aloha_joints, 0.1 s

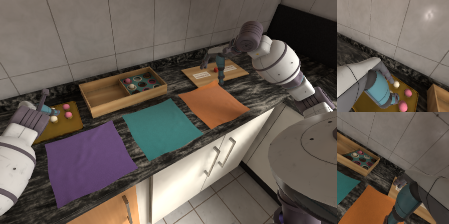R joints 108 52 -44 113 -118 100 -135, 746 -267 171, 0 0 -100, 100 0 0, 119, tips 21 -14 152, 30 130 154, 6 130 155. L joints 123 72 -87 100 52 -48 107, 890 457 76, 53 -46 -71, -66 -75 0, 19, tips 21 -30 153, 22 -86 155, 9 -54 92. Torso joints 307. Base. Camera 166 326 662, 61 -38 -70, -47 -88 7
[2.145, 1.254, -1.516, 1.738, 0.901, -0.832, 1.871, 0.16, 0.021, -0.030, 0.153, 0.022, -0.086, 0.155, 0.009, -0.054, 0.092, 1.886, 0.916, -0.772, 1.965, -2.060, 1.739, -2.357, 1.00, 0.021, -0.014, 0.152, 0.030, 0.130, 0.154, 0.006, 0.130, 0.155, 0.307, 0.000, 0.000, 0.000]

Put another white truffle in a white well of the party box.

[2.133, 1.261, -1.516, 1.731, 0.899, -0.816, 1.864, 0.16, 0.022, -0.030, 0.153, 0.022, -0.085, 0.155, 0.009, -0.054, 0.092, 1.885, 0.916, -0.772, 1.965, -2.059, 1.739, -2.357, 1.00, 0.021, -0.014, 0.152, 0.030, 0.130, 0.154, 0.006, 0.130, 0.155, 0.307, 0.000, 0.000, 0.000]
